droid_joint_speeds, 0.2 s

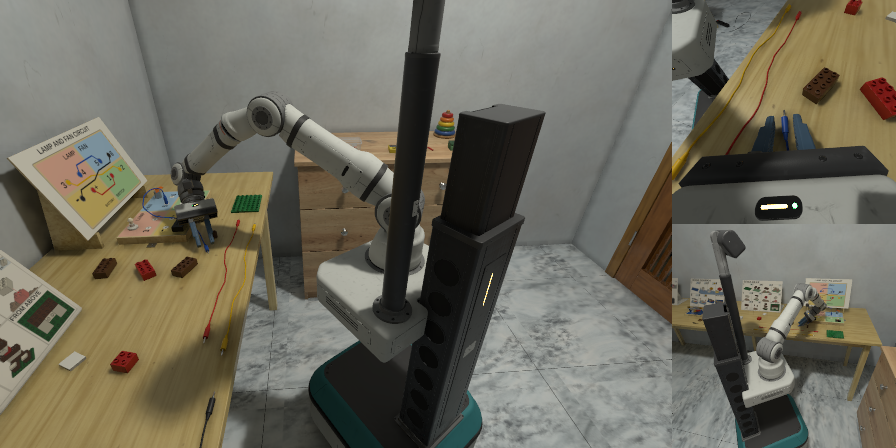R joints -34 54 76 32 91 32, 432 399 27, -76 12 -64, 16 99 0, 26. Torso joints 358. Base. Camera -446 601 567, 68 -53 -51, -61 -79 0

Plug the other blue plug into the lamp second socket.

[0.00, 0.06, 0.00, 0.00, -0.05, -0.03, 0.77, 0.000, 0.000, 0.000, 0.00]
